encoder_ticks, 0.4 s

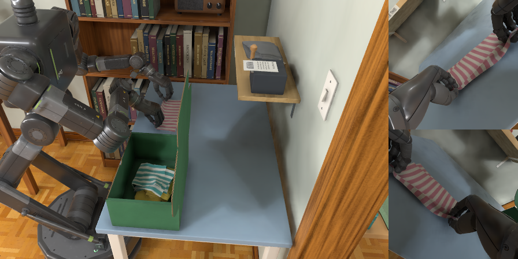R joints 50 -1 -95 95 4 -95 95, 363 124 780, 14 0 -99, 99 2 14, 0, tips 16 43 123, 21 57 125, 4 57 125, -12 53 121, -27 55 110. L joints -13 33 8 115 43 -55 -12, 389 324 781, 14 -4 -99, -94 30 -15, 0, tips 17 -42 122, 21 -57 124, 4 -57 125, -12 -53 122, -28 -56 109. Torso joints 310. Base. Camera 526 -984 1623, 1 78 -62, 100 0 1
2616,2035,966,3131,2088,963,3128,0,16,43,123,21,57,125,4,57,125,-12,53,121,-27,55,110,1900,2428,2134,3355,2541,1417,1908,0,17,-42,122,21,-57,124,4,-57,125,-12,-53,122,-28,-56,109,310,0,0,2048

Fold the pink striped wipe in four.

2610,2031,962,3137,2083,954,3132,0,17,50,120,21,51,123,4,56,124,-12,52,121,-27,55,110,1884,2429,2142,3364,2545,1421,1907,0,16,-47,120,21,-52,123,4,-56,124,-12,-53,122,-28,-56,109,310,0,0,2048
